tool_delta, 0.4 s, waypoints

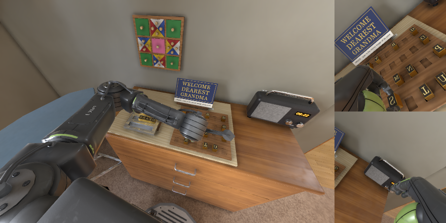R 445 183 176, 0 100 0, 40 0 92, 96, tips 15 -12 123, 21 106 124, 4 106 125, -13 107 122, -28 104 102. L 116 459 301, 0 100 0, -28 0 -96, 9, tips 15 -30 124, 15 -65 125, 7 -44 66, -10 -41 58, -21 -41 53. Base. Head 24 45. Camera 535, 0 71 71, 100 0 0

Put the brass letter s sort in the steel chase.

R501500500500500500500 L417483493500500500491t502482495i503517495m500499498r499499499l500499499 B500500500
